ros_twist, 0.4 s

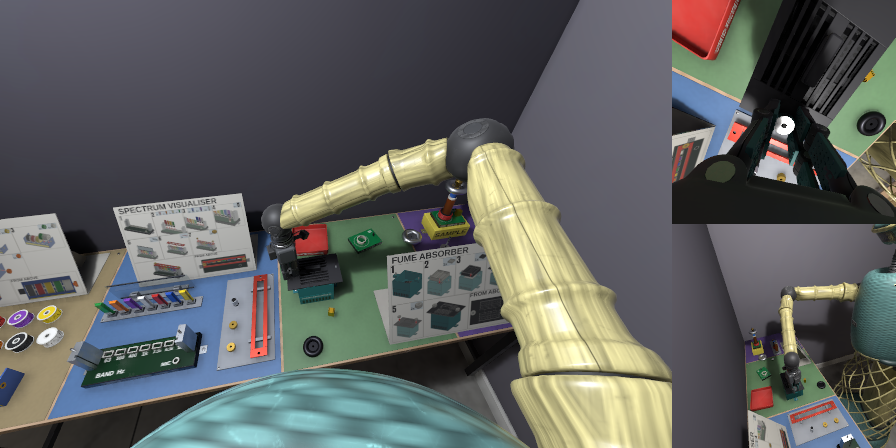R 600 209 133, -1 0 -100, -89 -46 1, 22. Base. Head 6 46. Camera 131 7 852, 69 7 -72, 10 -99 0

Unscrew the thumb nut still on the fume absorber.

twist: {linear: {x: 0.000, y: 0.001, z: 0.002}, angular: {x: 0.00, y: -0.01, z: 1.96}}
gripper: {position: 0.000}
cmd_vel: {linear: {x: 0.000, y: 0.000}, angular: {z: 0.000}}
head: {pan: 0.00, tilt: 0.00}
